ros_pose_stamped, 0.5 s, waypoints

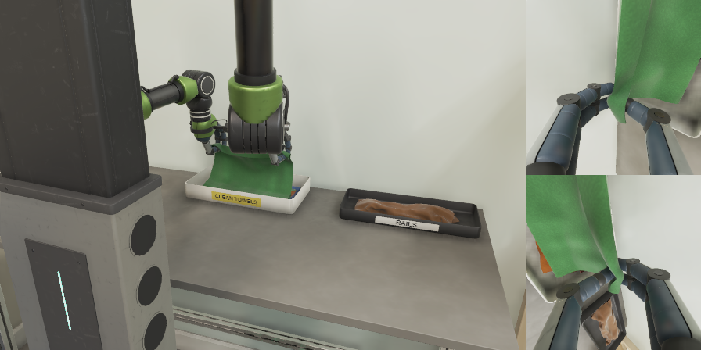R 554 -103 145, 68 -4 -73, 73 -4 68, 0, tips 0 -4 142, 12 7 145, -12 7 145. L 565 112 144, 68 -3 -73, -73 4 -68, 0, tips 0 4 142, 12 -7 145, -12 -7 144. Base. Camera -588 -517 566, 86 36 -37, 38 -92 0
right_pose: {position: {x: 0.5537, y: -0.1035, z: 0.1448}, orientation: {x: 0.676, y: 0.639, z: 0.252, w: 0.268}}
right_gripper: {position: 0.0000}
right_thumb: {thumb_x: 0.0000, thumb_y: -0.0040, thumb_z: 0.1418}
right_index: {index_x: 0.0115, index_y: 0.0067, index_z: 0.1445}
right_middle: {middle_x: -0.0115, middle_y: 0.0075, middle_z: 0.1449}
left_pose: {position: {x: 0.5653, y: 0.1120, z: 0.1444}, orientation: {x: -0.641, y: 0.673, z: -0.266, w: 0.254}}
left_gripper: {position: 0.0000}
left_thumb: {thumb_x: 0.0000, thumb_y: 0.0045, thumb_z: 0.1417}
left_index: {index_x: 0.0115, index_y: -0.0066, index_z: 0.1449}
left_middle: {middle_x: -0.0115, middle_y: -0.0071, middle_z: 0.1444}
base: {forward: 0.0000, left: 0.0000, turn_left: 0.000}

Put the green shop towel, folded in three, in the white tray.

right_pose: {position: {x: 0.5815, y: -0.1039, z: 0.1215}, orientation: {x: 0.681, y: 0.645, z: 0.237, w: 0.253}}
right_thumb: {thumb_x: 0.0000, thumb_y: 0.0028, thumb_z: 0.1387}
right_index: {index_x: 0.0115, index_y: -0.0001, index_z: 0.1415}
right_middle: {middle_x: -0.0115, middle_y: -0.0002, middle_z: 0.1417}
left_pose: {position: {x: 0.5940, y: 0.1116, z: 0.1196}, orientation: {x: -0.647, y: 0.679, z: -0.251, w: 0.238}}
left_thumb: {thumb_x: 0.0000, thumb_y: -0.0022, thumb_z: 0.1387}
left_index: {index_x: 0.0115, index_y: 0.0003, index_z: 0.1418}
left_middle: {middle_x: -0.0115, middle_y: -0.0002, middle_z: 0.1414}
base: {forward: -0.0001, left: 0.0000, turn_left: 0.000}
